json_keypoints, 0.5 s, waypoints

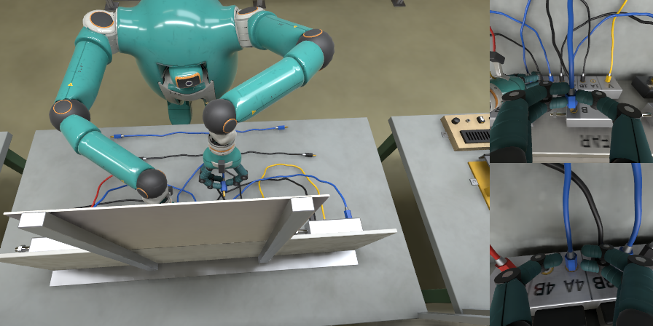R 657 -36 62, 31 6 -95, 1 100 6, 24, tips 0 -21 130, 12 21 130, -12 20 130. L 575 123 231, 25 -2 -97, 6 100 0, 8, tips 0 14 130, 12 -10 130, -12 -12 131. Base. Camera 851 139 931, -43 6 -90, 7 100 3
{"right": {"points": [619.6, -43.1, 175.8, 657.1, -58.2, 60.7, 657.4, -13.8, 63.6], "thumb": [0.0, -21.0, 129.8], "index": [11.5, 21.2, 130.1], "middle": [-11.5, 19.9, 130.4]}, "left": {"points": [545.2, 125.3, 347.6, 575.6, 137.3, 231.3, 573.9, 109.5, 231.3], "thumb": [0.0, 13.8, 130.1], "index": [11.5, -10.2, 129.9], "middle": [-11.5, -12.3, 131.5]}, "base": [0.0, 0.0, 0.000]}

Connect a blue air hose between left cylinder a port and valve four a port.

{"right": {"points": [557.2, -48.7, 262.6, 593.4, -68.1, 147.9, 597.3, -25.7, 149.9], "thumb": [0.0, -21.0, 130.0], "index": [11.5, 19.2, 131.1], "middle": [-11.5, 20.3, 130.3]}, "left": {"points": [547.7, 103.2, 353.7, 577.7, 111.2, 237.4, 576.5, 91.3, 237.4], "thumb": [0.0, -0.1, 120.5], "index": [11.5, 0.1, 124.1], "middle": [-11.5, 1.5, 124.0]}}
